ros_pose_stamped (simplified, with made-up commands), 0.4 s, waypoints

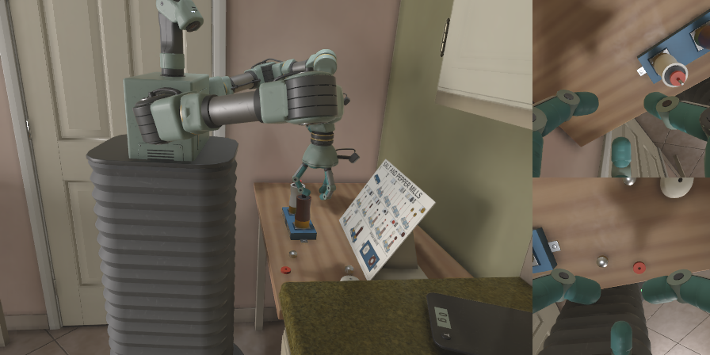R 438 -103 224, 1 0 -100, -58 -81 0, 37, tips 0 -27 133, 23 13 133, -23 13 133. L 487 303 327, 0 0 -100, 4 -100 0, 44, tips 0 30 146, 26 -15 147, -26 -15 146. Base. Camera 289 -1071 605, 1 95 -33, 100 1 4
right_pose: {position: {x: 0.4383, y: -0.1029, z: 0.2245}, orientation: {x: 0.952, y: -0.305, z: 0.003, w: 0.000}}
right_gripper: {position: 0.0372}
right_thumb: {thumb_x: 0.0000, thumb_y: -0.0266, thumb_z: 0.1327}
right_index: {index_x: 0.0233, index_y: 0.0131, index_z: 0.1329}
right_middle: {middle_x: -0.0229, middle_y: 0.0134, middle_z: 0.1329}
left_pose: {position: {x: 0.4869, y: 0.3033, z: 0.3274}, orientation: {x: -1.000, y: -0.018, z: -0.002, w: 0.001}}
left_gripper: {position: 0.0440}
left_thumb: {thumb_x: 0.0000, thumb_y: 0.0301, thumb_z: 0.1464}
left_index: {index_x: 0.0260, index_y: -0.0152, index_z: 0.1465}
left_middle: {middle_x: -0.0258, middle_y: -0.0149, middle_z: 0.1465}
base: {forward: 0.0000, left: 0.0000, turn_left: 0.000}

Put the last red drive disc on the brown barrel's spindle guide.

right_pose: {position: {x: 0.4391, y: -0.1009, z: 0.2242}, orientation: {x: 0.952, y: -0.305, z: 0.003, w: 0.001}}
right_gripper: {position: 0.0373}
right_thumb: {thumb_x: 0.0000, thumb_y: -0.0265, thumb_z: 0.1327}
right_index: {index_x: 0.0235, index_y: 0.0131, index_z: 0.1331}
right_middle: {middle_x: -0.0227, middle_y: 0.0134, middle_z: 0.1330}
left_pose: {position: {x: 0.4877, y: 0.3054, z: 0.3264}, orientation: {x: -1.000, y: -0.018, z: -0.001, w: 0.000}}
left_gripper: {position: 0.0442}
left_thumb: {thumb_x: 0.0000, thumb_y: 0.0302, thumb_z: 0.1464}
left_index: {index_x: 0.0261, index_y: -0.0152, index_z: 0.1465}
left_middle: {middle_x: -0.0259, middle_y: -0.0150, middle_z: 0.1464}
base: {forward: -0.0058, left: 0.0729, turn_left: -0.226}
